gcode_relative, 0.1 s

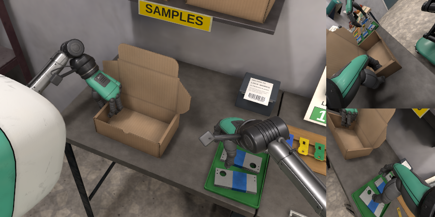R 507 -201 952, 1 0 -100, 86 51 1, 65, tips 15 6 124, 24 86 125, 7 86 125, -10 40 66, -21 39 60. L 544 175 884, 3 1 -100, 1 100 1, 4, tips 14 -37 123, 22 -56 124, 5 -56 124, -10 -44 55, -22 -42 51. Base. Camera 36 -227 1549, 64 27 -71, 42 -91 3

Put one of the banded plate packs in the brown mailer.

T1 G91 G1 X-2.2 Y-13.4 Z-0.6 A-0.1 B0.2 C-4.1 S64.9
T2 G91 G1 X0.0 Y0.0 Z0.0 A0.0 B0.0 C0.0 S0.0
